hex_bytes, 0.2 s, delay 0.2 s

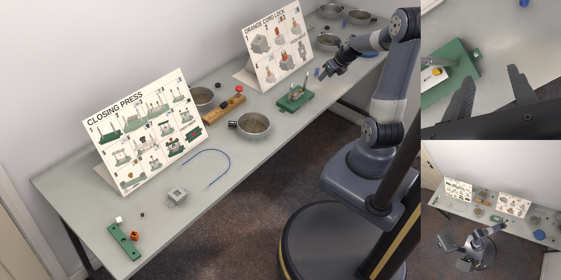R 507 952 1351, -23 90 37, 85 0 52, 45. Base. Camera 1060, 0 71 71, 100 0 0

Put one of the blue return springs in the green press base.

9A191D8CF7E27F1829983800800800
